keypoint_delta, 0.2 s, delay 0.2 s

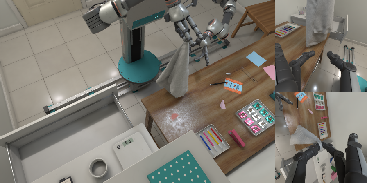R 215 617 617, 43 78 -46, 31 -60 -73, 0, tips 0 -8 144, 23 83 143, 0 6 149, -23 78 145. L 352 942 785, -59 42 -69, -76 0 65, 32, tips 0 26 145, 23 -102 129, 0 -24 147, -23 -102 129. Base. Camera 1857, 1 87 49, 100 -1 0

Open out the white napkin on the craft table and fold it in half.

R503461492498501501505501505t500535475i500505496m500448451r500500500 L503499488486492511488492500t500501500i500500500m500500500r500500500 B500500500
